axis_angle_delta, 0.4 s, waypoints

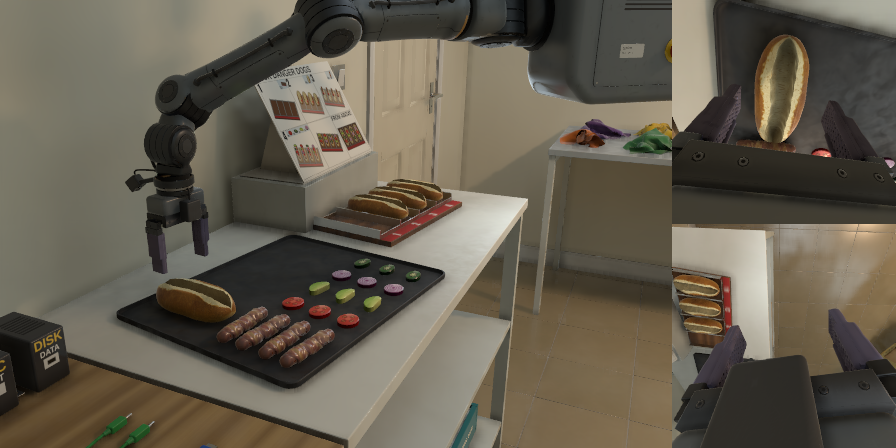R 391 -158 523, 0 0 -100, -50 -87 0, 94. L 37 850 105, 0 0 -100, 64 -77 0, 89. Base. Camera -1075 874 529, 91 -26 -32, -28 -96 0

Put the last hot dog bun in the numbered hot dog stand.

right position: 0.0 0.0 0.0
left position: -2.0 -1.5 -4.4; rotation: 0.27 0.01 0.96 1.9
base: 0.0 0.0 0.0
